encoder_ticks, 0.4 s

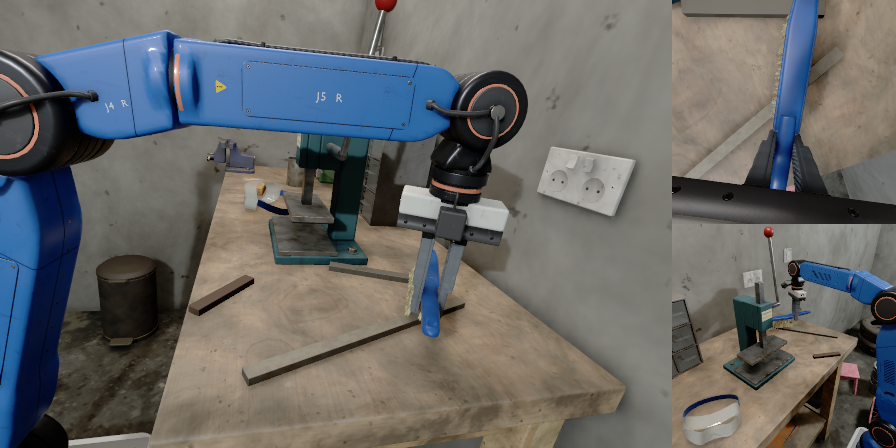R joints 9 9 78 2 91 -71, 892 -162 68, 2 4 -100, 88 -47 0, 22. Camera 626 -547 321, 27 91 -32, 96 -24 13
2154,2154,2938,2073,3088,1238,22

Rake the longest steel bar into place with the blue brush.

2164,2117,2983,2110,3106,850,0
